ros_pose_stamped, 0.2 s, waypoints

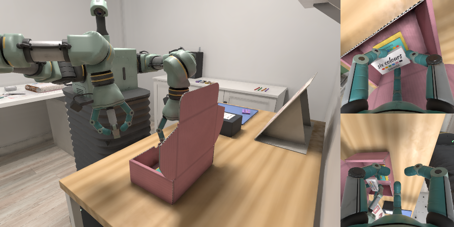R 463 -238 141, 13 9 -99, -87 48 -7, 35, tips 0 -25 133, 22 13 133, -22 13 133. L 573 -90 96, -1 0 -100, -11 99 0, 46, tips 0 29 146, 28 -17 146, -27 -15 146. Base. Camera 941 -528 396, -64 70 -33, 74 68 1
right_pose: {position: {x: 0.4630, y: -0.2384, z: 0.1415}, orientation: {x: -0.510, y: 0.857, z: 0.005, w: 0.080}}
right_gripper: {position: 0.0345}
right_thumb: {thumb_x: 0.0000, thumb_y: -0.0253, thumb_z: 0.1328}
right_index: {index_x: 0.0218, index_y: 0.0128, index_z: 0.1326}
right_middle: {middle_x: -0.0218, middle_y: 0.0128, middle_z: 0.1326}
left_pose: {position: {x: 0.5726, y: -0.0904, z: 0.0956}, orientation: {x: 0.053, y: -0.999, z: -0.002, w: 0.003}}
left_gripper: {position: 0.0461}
left_thumb: {thumb_x: 0.0000, thumb_y: 0.0291, thumb_z: 0.1456}
left_index: {index_x: 0.0280, index_y: -0.0166, index_z: 0.1461}
left_middle: {middle_x: -0.0275, middle_y: -0.0153, middle_z: 0.1460}
base: {forward: 0.0000, left: 0.0000, turn_left: 0.000}

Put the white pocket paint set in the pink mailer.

right_pose: {position: {x: 0.4633, y: -0.2376, z: 0.1415}, orientation: {x: -0.510, y: 0.856, z: 0.005, w: 0.082}}
right_gripper: {position: 0.0342}
right_thumb: {thumb_x: 0.0000, thumb_y: -0.0267, thumb_z: 0.1330}
right_index: {index_x: 0.0230, index_y: 0.0134, index_z: 0.1318}
right_middle: {middle_x: -0.0222, middle_y: 0.0132, middle_z: 0.1322}
left_pose: {position: {x: 0.5738, y: -0.0947, z: 0.0376}, orientation: {x: 0.053, y: -0.999, z: 0.000, w: 0.001}}
left_gripper: {position: 0.0316}
left_thumb: {thumb_x: 0.0000, thumb_y: 0.0206, thumb_z: 0.1431}
left_index: {index_x: 0.0122, index_y: -0.0095, index_z: 0.1407}
left_middle: {middle_x: -0.0124, middle_y: -0.0093, middle_z: 0.1404}
base: {forward: 0.0000, left: -0.0002, turn_left: -0.001}
